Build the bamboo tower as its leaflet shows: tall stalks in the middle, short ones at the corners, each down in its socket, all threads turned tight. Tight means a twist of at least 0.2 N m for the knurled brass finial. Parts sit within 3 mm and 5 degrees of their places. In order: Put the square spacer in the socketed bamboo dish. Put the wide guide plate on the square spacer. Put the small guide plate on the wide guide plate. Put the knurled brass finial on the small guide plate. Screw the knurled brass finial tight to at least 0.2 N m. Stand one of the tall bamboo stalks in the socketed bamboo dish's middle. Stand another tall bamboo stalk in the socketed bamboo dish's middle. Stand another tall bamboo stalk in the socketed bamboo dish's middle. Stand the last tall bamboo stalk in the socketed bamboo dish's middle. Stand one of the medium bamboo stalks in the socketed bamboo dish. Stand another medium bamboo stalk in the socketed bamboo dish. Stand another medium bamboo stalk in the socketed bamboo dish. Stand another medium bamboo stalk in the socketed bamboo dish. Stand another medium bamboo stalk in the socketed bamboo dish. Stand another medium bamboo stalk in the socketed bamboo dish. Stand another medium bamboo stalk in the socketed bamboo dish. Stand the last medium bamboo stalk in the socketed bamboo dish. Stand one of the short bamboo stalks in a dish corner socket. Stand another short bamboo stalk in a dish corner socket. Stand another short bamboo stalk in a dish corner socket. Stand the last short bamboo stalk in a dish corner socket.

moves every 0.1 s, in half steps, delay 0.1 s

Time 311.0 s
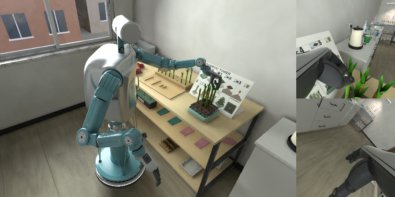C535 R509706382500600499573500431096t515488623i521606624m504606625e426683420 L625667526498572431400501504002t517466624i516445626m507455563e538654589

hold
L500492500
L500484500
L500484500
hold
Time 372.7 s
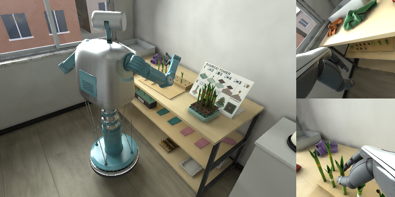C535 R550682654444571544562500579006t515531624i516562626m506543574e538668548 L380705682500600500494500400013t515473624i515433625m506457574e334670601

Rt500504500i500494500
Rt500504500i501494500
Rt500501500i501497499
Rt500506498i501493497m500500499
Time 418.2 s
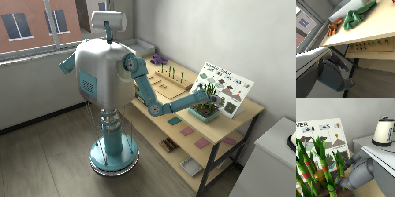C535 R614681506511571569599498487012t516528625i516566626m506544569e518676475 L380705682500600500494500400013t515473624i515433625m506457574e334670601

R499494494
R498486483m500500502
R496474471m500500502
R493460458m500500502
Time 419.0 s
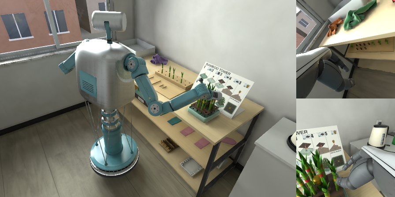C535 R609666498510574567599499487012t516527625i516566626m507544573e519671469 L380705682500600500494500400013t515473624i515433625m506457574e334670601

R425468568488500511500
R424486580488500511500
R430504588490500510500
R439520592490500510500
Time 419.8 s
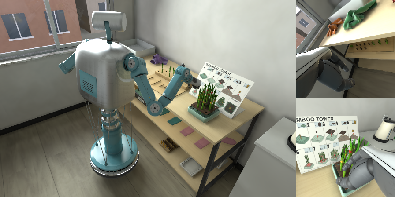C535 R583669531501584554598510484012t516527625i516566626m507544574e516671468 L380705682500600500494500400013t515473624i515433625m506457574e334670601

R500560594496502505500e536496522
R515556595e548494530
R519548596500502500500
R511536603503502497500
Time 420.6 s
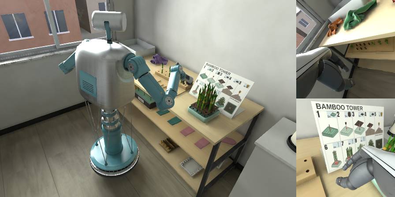C535 R582685573503584554598510481013t516527625i516566626m507544574e533673487 L380705682500600500494500400013t515473624i515433625m506457574e334670601

R457490605509502492500
R454490602512502492500
R456492601513502490500
R456496601513502490500e482520584
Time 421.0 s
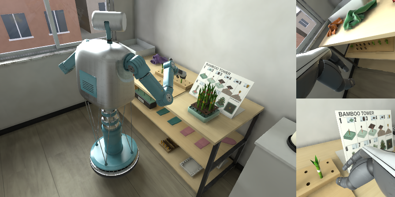C535 R572683596508579561598505479013t516527625i516566626m507544574e533680507 L380705682500600500494500400013t515473624i515433625m506457574e334670601

R458502601512502492500e481516580
R462510599512502492500e476514576
R473516589509500492500
R486522574508500494500
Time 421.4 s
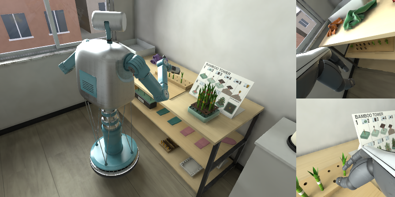C535 R564684617514573567598501478013t516527625i516566626m507544574e529684524 L380706682500600500494500400013t515473624i515433625m506457574e334670601

R495522553
R500520534
R503514518
R502506507
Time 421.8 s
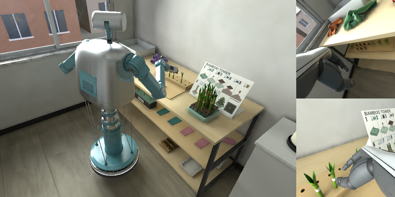C535 R563688627516571568598500478013t516527625i516566626m507544574e525684533 L380705682500600500494500400013t515473624i515433625m506457574e334670601

hold
hold
R504512514
R509524530
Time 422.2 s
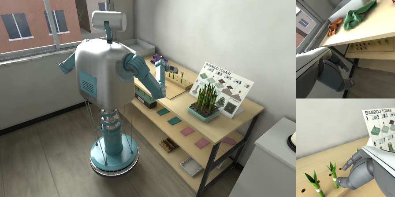C535 R563689628516571569598500478013t516527625i516566626m507544574e525684534 L380705682500600500494500400013t515473624i515433625m506457574e334670601

R509526533
R508520525
R504510514501500498500
hold
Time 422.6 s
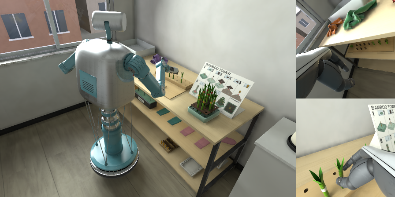C535 R565694634516571569598500478013t516527625i516566626m507544574e524684538 L380705682500600500494500400013t515473624i515433625m506457574e334670601

hold
hold
Rt500505500i500495500
hold
Rt500505500i500494500
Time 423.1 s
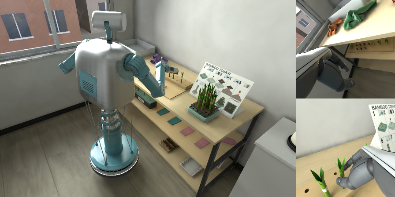C535 R565694634516571569598499478011t516528625i516566626m507544574e524684538 L380705682500600500494500400013t515473624i515433625m506457574e334670601

Rt499505500i500494500
Rt499505500i500494500
Rt500505500i501494500
Rt500502499i500497499
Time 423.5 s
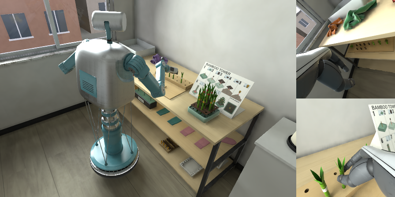C535 R565694634516571569598499478002t515534625i516559626m507544574e524684538 L380705682500600500494500400013t515473624i515433625m506457574e334670601

Rt501506498i501493498m500500499
Rt501510496i502490496m500500497
Rt501512496i502489496
R500492500t501512496i502488495m500500497
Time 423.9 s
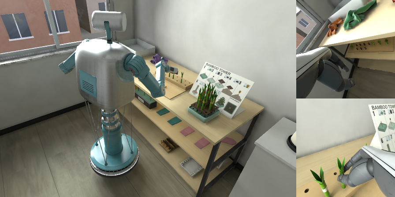C535 R565694634516571569598499478000t515535624i516557626m507544573e524684538 L380705682500600500494500400013t515473624i515433625m506457574e334670601

R500480500i502488496m500500497
R500460500m500500497e514488509
R500442500m500500497e518484515
R502434481500502500500e519486502
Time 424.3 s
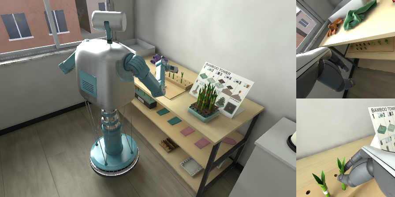C535 R565690634516571569598499478000t515535624i516557626m507544569e525683539 L380705682500600500494500400013t515473624i515433625m506457574e334670601

R508440447503504500500m500500497
R518452419505506497500
R526472402507506495500
R534480399507508495500m500500497e517506410
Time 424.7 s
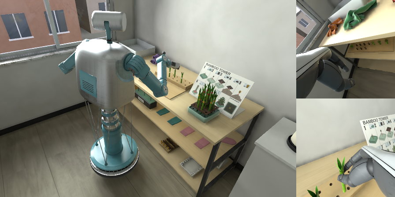C535 R567677625519569570597499475000t515535624i517557626m507544566e529682534 L380705682500600500494500400013t515473624i515433625m506457574e334670601

R540478398507508495500e518498409
R545470402505508494500e516490415
R548464407505508494500e514484421
R550462411507508495500e514480423
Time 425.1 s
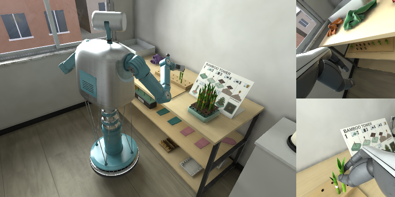C535 R576672603525565572595496470000t515535624i517557626m507544563e532682515 L380705682500600500494500400013t515473624i515433625m506457574e334670601

R551460413505508497500
R550454411505506497500
R544450412505506497500
R540448411504508498500
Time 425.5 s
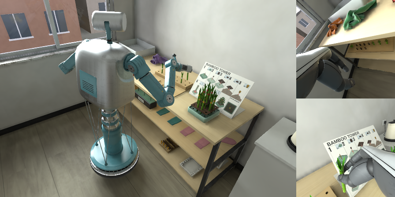C535 R587662585531561574594495465000t515535624i517557626m507544563e535677500 L380705682500600500494500400013t515473624i515433625m506457574e334670601

R534446412503508497500t502512497m500501500e500472443
R528446409501508498500e496474445
R524448405500508500500e490480453
R519450402502506501500e485488462
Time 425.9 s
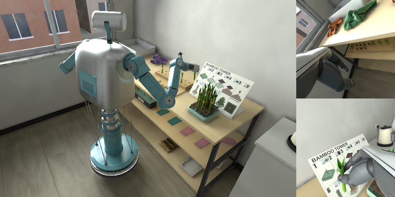C535 R595651566535558573592494460000t515536624i517557626m507545563e535672487 L380705682500600500494500400013t515473624i515433625m506457574e334670601

R513454399500506500500e481494466
R505460397499506502500
R495466397497508503500
R486474395496508505500
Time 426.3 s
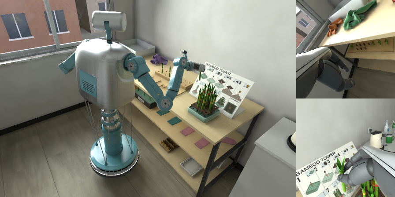C535 R598641544538558572590495457000t515536625i517557626m507545563e531670480 L380705682500600500494500400013t515473624i515433625m506457574e334670601

R479480394496506505500
R479494394493506505500
R483510392493506505500
R492532400495506506500
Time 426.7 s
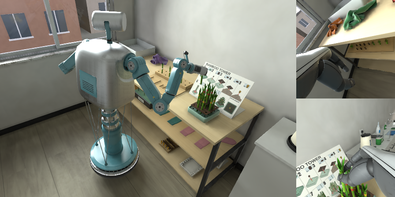C535 R594637522539561568588496453000t515536625i517557626m507545563e525672476 L380705682500600500494500400013t515473624i515433625m506457574e334670601

R503554412494506508500e446526489
R517574429492506506500
R534584443492506506500
R543590463493504505500t503512496
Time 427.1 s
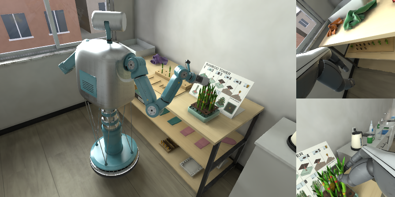C535 R594645504539565565586498450000t515536625i517557626m507545563e515677475 L380705682500600500494500400013t515473624i515433625m506457574e334670601

R547590481493504505500
R543584499495504503500
R534570512496504502500
R523554516
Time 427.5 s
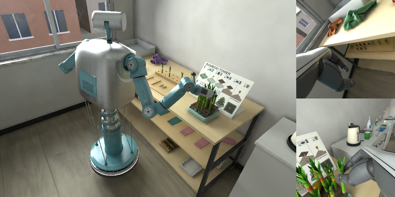C535 R604666497538570560585499447000t517536625i517557626m507545563e510682477 L380705682500600500494500400013t515473624i515433625m506457574e334670601

R513538516
R507522511
R503512505
R502506501
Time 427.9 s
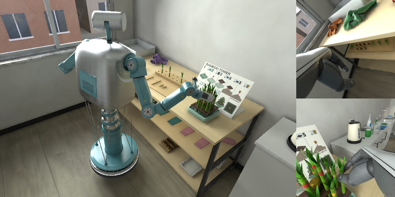C535 R607675500539571559584499447000t517536625i517557626m507545563e508684481 L380705682500600500494500400013t515473624i515433625m506457574e334670601

R500502500
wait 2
R500500500
R500504500496500499500
R500506500494500498500
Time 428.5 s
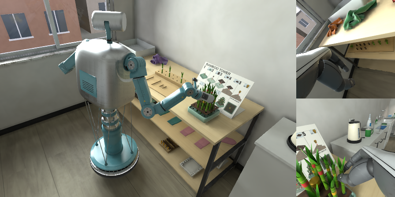C535 R607676500539571559584499446000t517536625i517557626m507545563e508685481 L380705682500600500494500400013t515473624i515433625m506457574e334670601

R500508500
R500508500
R500508500
R500506500
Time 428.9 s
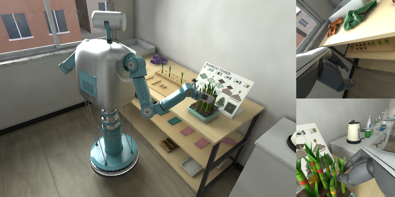C535 R607677500539572557584496446000t517536625i517557626m507545563e507685481 L380705682500600500494500400013t515473624i515433625m506457574e334670601

R500506500
R500506500
R500506500
R500506500
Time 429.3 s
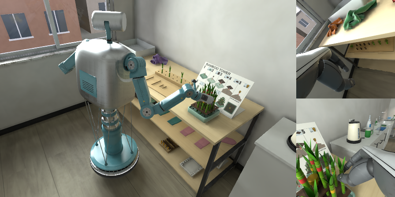C535 R608679500539572557584496446000t517536625i517557626m507545563e506685481 L380705682500600500494500400013t515473624i515433625m506457574e334670601

R500508500
R500510500t500511496
R500512500
R500512500
